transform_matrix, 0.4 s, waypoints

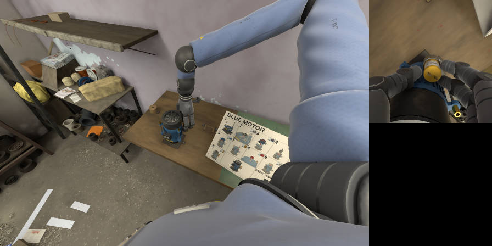R 580 -197 156, -2 2 -100, -100 -4 2, 30, tips 0 -27 177, 15 27 177, -15 25 178. Base. Head -20 49. Camera 130 -33 712, 61 -22 -76, -34 -94 0
matrix: 0.043 -0.999 -0.018 0.580 -0.999 -0.044 0.016 -0.197 -0.017 0.017 -1.000 0.156; gripper: 0.030; thumb: 0.000 -0.027 0.177; index: 0.015 0.027 0.177; middle: -0.015 0.025 0.178
base: 0.000 0.000 0.000
head: -0.345 0.855

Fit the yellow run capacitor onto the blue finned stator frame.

matrix: 0.043 -0.999 -0.018 0.580 -0.999 -0.044 0.016 -0.197 -0.017 0.017 -1.000 0.160; gripper: 0.037; thumb: 0.000 -0.030 0.177; index: 0.015 0.029 0.178; middle: -0.015 0.029 0.178
head: -0.343 0.853
